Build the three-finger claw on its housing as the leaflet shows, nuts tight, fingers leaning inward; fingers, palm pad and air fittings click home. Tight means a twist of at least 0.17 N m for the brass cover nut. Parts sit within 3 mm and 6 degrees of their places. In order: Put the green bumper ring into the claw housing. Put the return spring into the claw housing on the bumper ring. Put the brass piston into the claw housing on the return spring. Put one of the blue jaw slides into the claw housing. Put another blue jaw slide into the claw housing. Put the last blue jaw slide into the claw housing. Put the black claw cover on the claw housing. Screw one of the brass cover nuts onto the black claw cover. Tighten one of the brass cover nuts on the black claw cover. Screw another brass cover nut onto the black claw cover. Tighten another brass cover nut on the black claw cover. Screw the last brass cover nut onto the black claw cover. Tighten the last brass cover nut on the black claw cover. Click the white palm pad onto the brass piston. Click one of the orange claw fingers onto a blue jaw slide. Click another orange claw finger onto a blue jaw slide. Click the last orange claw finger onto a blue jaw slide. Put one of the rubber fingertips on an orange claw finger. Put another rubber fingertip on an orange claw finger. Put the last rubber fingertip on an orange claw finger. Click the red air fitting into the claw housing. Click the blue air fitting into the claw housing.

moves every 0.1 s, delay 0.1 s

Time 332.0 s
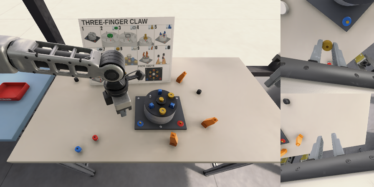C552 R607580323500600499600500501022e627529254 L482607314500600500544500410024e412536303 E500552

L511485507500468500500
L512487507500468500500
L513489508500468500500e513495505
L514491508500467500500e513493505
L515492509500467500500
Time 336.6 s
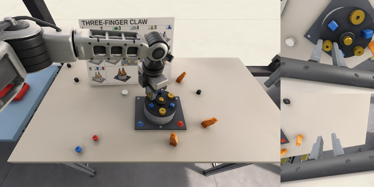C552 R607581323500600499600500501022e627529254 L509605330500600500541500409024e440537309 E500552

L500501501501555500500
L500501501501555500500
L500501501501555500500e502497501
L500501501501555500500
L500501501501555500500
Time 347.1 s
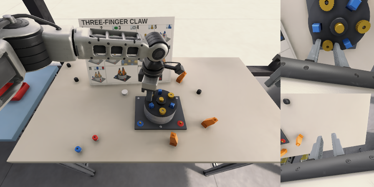C552 R607580323500600499600500501022e627529254 L508605330500600501475501403032e441536309 E500552

L500500500500444500500
L500500500500443500500
L500500500500443500500
L500500500500443500500e500500500
L500500499500444500500
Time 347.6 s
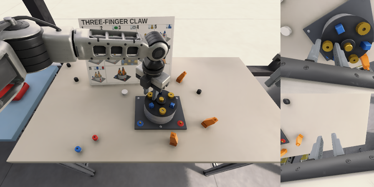C552 R607580323500600499600500501022e627529254 L508605330500600500581500441032e440537309 E500552

L500500500500444500500
L500501500500443500500e501502500
L500500500500443500500
L500499500500444500500
L500500500500444500500e500501500
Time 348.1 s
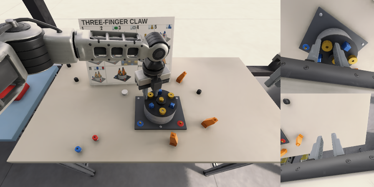C552 R607580323500600499600500501022e627529254 L508605330500600500590500544032e440538309 E500552

L500500500500443499500
L500500500500445499500
L500500500500455500500e500501500
L500500500500468500468
L500500500500483500500
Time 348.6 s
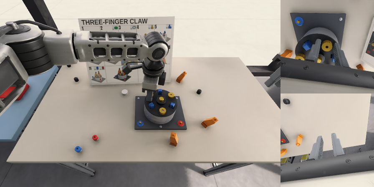C552 R607580323500600499600500501022e627528254 L509605330500600500516500599032e440539309 E500552

hold
hold
L500500501500503500500
L500500501500515500500
L500500501500530500500
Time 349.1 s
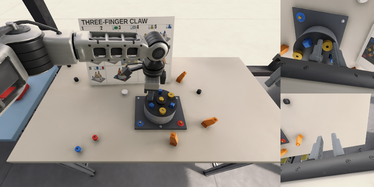C552 R607580323500600499600500501022e627528254 L509605330501600500511500599024e440539309 E500552

L500500501500544500500e500497500
L500500501500553500500
L500501501500557500500
L500501501500558500500e502495501
L500501501500557500500
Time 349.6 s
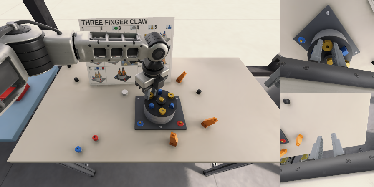C552 R607580323500600499600500501022e627529254 L509605330500600500579500562024e440539309 E500552

L500501501501557500500
L500500501501558500500
L500500501500558500500e500496500
L500500501500557500500
L500500501500556500500
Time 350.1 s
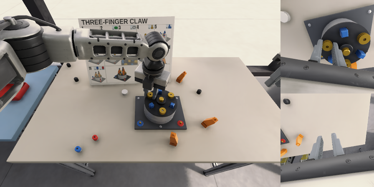C552 R607580323500600499600500501022e627529254 L508605330500600500586500449024e440537309 E500552

L500500501501556500500
L500500501501557500500e499497500
L500500501500557500500
L500500501500557500500
L500500501500557500500e500497500
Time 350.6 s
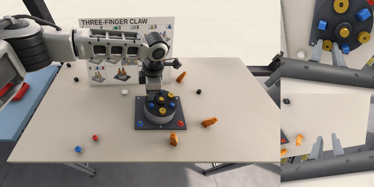C552 R607580323500600499600500501022e626529254 L508605330500600500495500400023e440537309 E500552

L500500501500556500500
L500500501500556500500
L500500501500557500500e500498500
L500500501500557500500
L500500501501557500500
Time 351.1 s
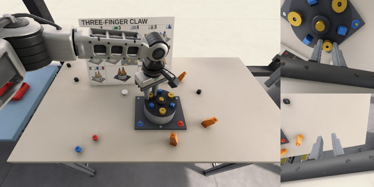C552 R607580323500600499600500501022e627529254 L508605330500600500409500458023e441536309 E500552

L500500500501557499500e501497501
L500500500500556499500
L500500500500556500500
L500500500500555500500
L500500500500545500500e501499500
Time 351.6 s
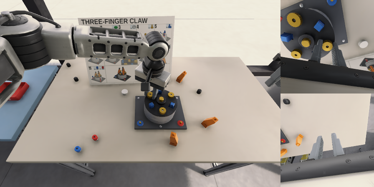C552 R607580323500600499600500501022e627528254 L508604330500600500414500551023e441535309 E500552

L500500500500532500500
L500500501500517500500
hold
hold
L500500501500500500510
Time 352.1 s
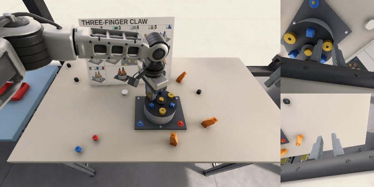C552 R607580323500600499600500501022e627529254 L509605330500600500450500587023e441536309 E500552

L500500501500500500508
L500500500500497500500
L500500499500485500500
L500500499500470500500e499498500
L500500500500456500500
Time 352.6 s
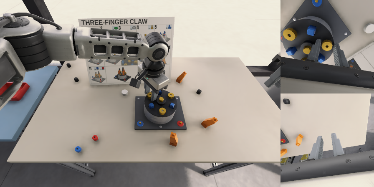C552 R607580323500600499600500501022e627529254 L509605330500600500437500578031e441536309 E500552

L500500500500447500500
L500501500500444500500e500501500
L500500500500444500500
L500500500500444500500
L499500500500443500500e499500500
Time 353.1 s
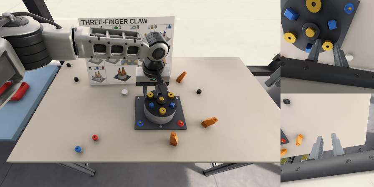C552 R607580323500600499600500501022e627528254 L509605330500600500401500488031e441536309 E500552

L500500500500443500500
L500500500500443500500
L500500500500444500500e500500500
L500500500500444500500
L501500500500443500500
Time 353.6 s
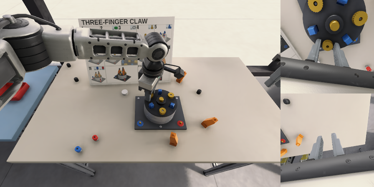C552 R607580323500600499600500501022e627529254 L508605330500600500465500406031e440536309 E500552

L501500500500443500500e501500500
L500500500500444500500
L500500500500444500500
L500500500499443499500e499501500
L499500500500443500500
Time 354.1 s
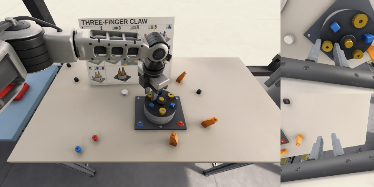C552 R607580323500600499600500501022e627529254 L509605330500600500566500425031e441537309 E500552

L499500500500443500500
L500500499500444500500e500501500
L500500500500444500500
L501500500500443500500
L500500500500443500500e500501500
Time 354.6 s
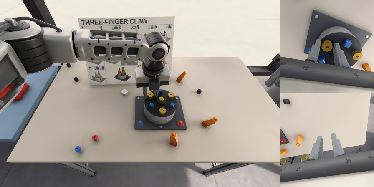C552 R607580323500600499600500501022e627528254 L508605330500600500599500513031e440538309 E500552

L500500500500444500500
L500500500500444499500
L500500500500445499500e499502500
L500500500500455500500
L500500500500468500468
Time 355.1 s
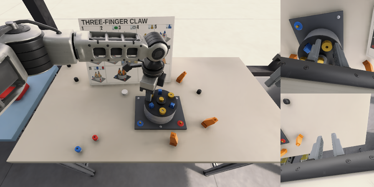C552 R607580323500600499600500501022e627529254 L508605330501600500528500596031e440539309 E500552

L500500500500483500500
hold
hold
L500500501500503500500
L500500501500515500500
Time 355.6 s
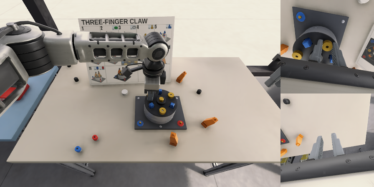C552 R607580323500600499600500501022e627529254 L508605330500600500507500600023e440540309 E500552

L500500501500530500500
L500500501500544500500e502495501
L500500501500554500500
L500500501500557500500
L500500501500557500500
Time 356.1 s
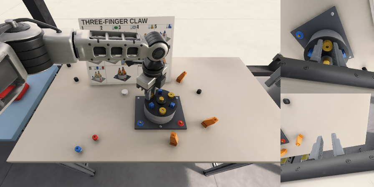C552 R607580323500600499600500501022e627528254 L508605330500600500572500569023e440538309 E500552

L500500501500557500500e500496500
L500500501500557500500
L500500501501557500500
L500500501500557500500e500497500
L500500501500557500500
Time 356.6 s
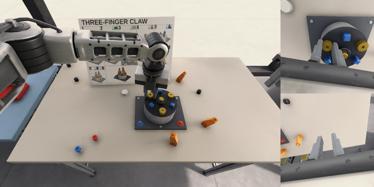C552 R607580323500600499600500501022e627529254 L508605330500600500598500479023e440538309 E500552

L500500501500557499500
L500500501500557499500e501497501
L500500501500557500500
L500500501501556500500
L500500501500556500500
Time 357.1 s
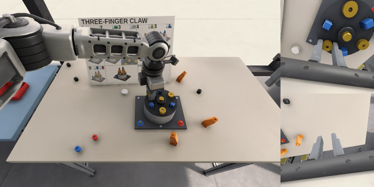C552 R607580323500600499600500501022e626528254 L508605330500600500516500401023e441536309 E500552

L500500501500557500500e501497500
L500500501500557500500
L500500501500557499500
L500500501500557499500e498497500
L500500501501556500500
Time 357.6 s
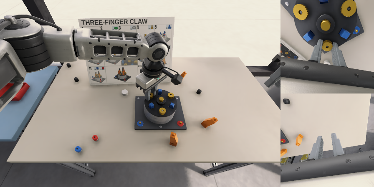C552 R607580323500600499600500501022e627529254 L508605330500600500427500431023e441537309 E500552

L500500501501556500500
L500500501501557500500
L500500501500557499500e499498500
L500500501500557499500
L500500501501555500500
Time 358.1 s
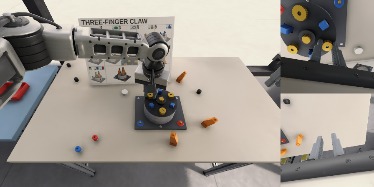C552 R607580323500600499600500501022e627529254 L508605330500600500409500542023e441536309 E500552

L500500501501544500500e500499500
L500500501500532500500
L500500501500517500500
hold
L500500501500501500500
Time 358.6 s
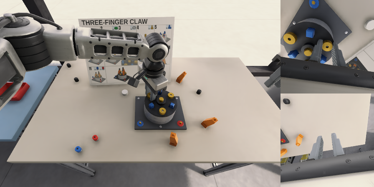C552 R607580323500600499600500501022e627529254 L509605330500600500450500587023e441536309 E500552

hold
hold
L500500501500499499510
L500500501500499499508
L500501499500497500500
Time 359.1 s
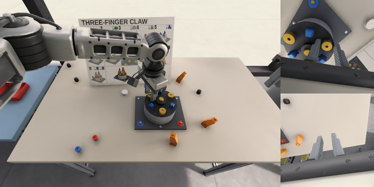C552 R607580323500600499600500501022e627529254 L508605330501600500450500587033e441536309 E500552

L500500499500485500500
L500500499500470500500e500499500
L500500500500456500500
L500500500500448500500e500499500
L500500500499445500500
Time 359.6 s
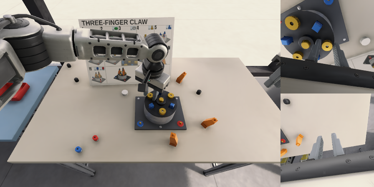C552 R607581323500600499600500501022e627529254 L509606330501600500413500550031e441536309 E500552

L500500500499444500500
L500500500500444501500e501499500
L500500500500444501500
L500500500500444500500
L500500500500444500500e500501500
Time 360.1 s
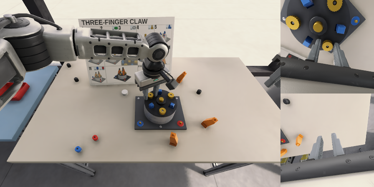C552 R607580323500600499600500501022e627529254 L509605330500600500409500458031e441536309 E500552

L500500500500444500500
L500500500500443500500e499498500
L500500500500443500500
L500500500500444500500
L500500500500444500500
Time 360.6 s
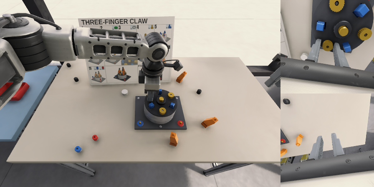C552 R607580323500600499600500501022e627528254 L508605330500600500506500400031e441536309 E500552

L500500500500444500500e500501500
L500500500500444500500
L500500500500444500500e500499500
L500500500499444500500
L500500500500444499500
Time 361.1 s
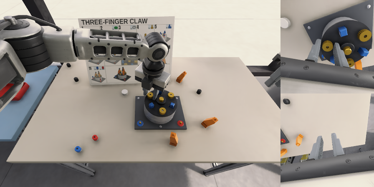C552 R607580323500600499600500501022e627529254 L508605330500600500590500457031e441537309 E500552

L500501499500444500500
L500500500500446500500e500499500
L501500500500455500500
L500500500500468500468
L500500500500483500500
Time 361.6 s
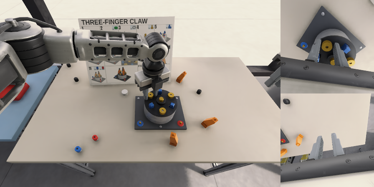C552 R607580323500600499600500501022e626529254 L509605330500600500587500549031e440538309 E500552

hold
hold
L500499500500503500500
L500499500500515500500
L500499500500529500500
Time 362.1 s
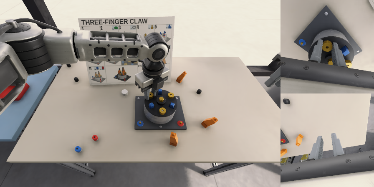C552 R607580323500600499600500501022e627529254 L508605330500600500585500553023e440538309 E500552

L500499500500542500500
L500499500500550500500e499496500
L500499500500554500500
L500500500500555500500
L500499500500554500500e499497500
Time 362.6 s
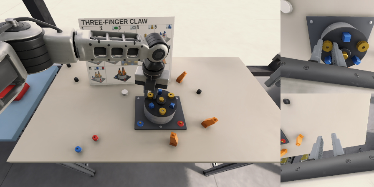C552 R607580323500600499600500501022e627529254 L508605330500600500595500468023e441538309 E500552

L500499500500554500500
L500499500500554500500
L500499500500554500500e499496500
L500499500500555500500
L499500501500555500500
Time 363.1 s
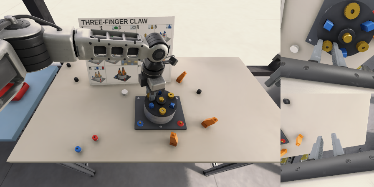C552 R607580323500600499600500501022e626529254 L509605330500600500521500402023e441537309 E500552

L499499501500554500500
L499499501500554500500e499498500
L499499501500554500500
L500499501500554500500e500496500
L500499501500551500500
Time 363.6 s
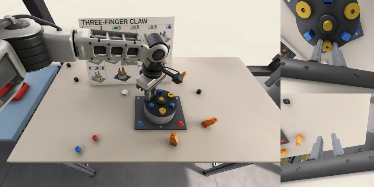C552 R607580323500600499600500501022e627529254 L509606330500600500426500432023e441537309 E500552

L500500501500548500500
L500499501500545500500
L500499501500542500500e499496500
L500499501500540500500
L500499501501538500500
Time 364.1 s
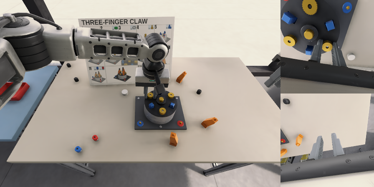C552 R607580323500600499600500501022e627528254 L508605330500600500401500513024e441536309 E500552

L500499501500536500500
L500500500500533500500
L499500500500523500500
L499500499500514500500
L499500500500510500500
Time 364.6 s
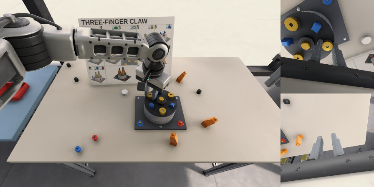C552 R607580323500600499600500501022e626529254 L509605330500600500421500562024e441536309 E500552

L499500500500510500500e499497500
L500500501500510500500
L500500501500512500500
L500500500500516500500
L499500500500519500500
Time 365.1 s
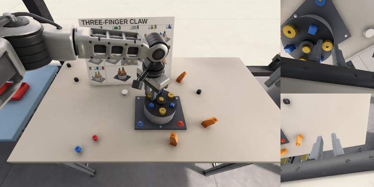C552 R607580323500600499600500501022e626529254 L509605330500600500437500577024e441536309 E500552

L499500500500514500500
hold
hold
L500500501500500500510
L500500501500500500509
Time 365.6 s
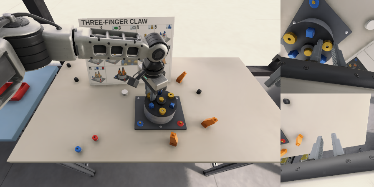C552 R607580323500600499600500501022e626529254 L508605330500600500450500586024e441536309 E500552

L500500500
hold
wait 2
L499491501
L496483502500497500500
L489483507500487500500
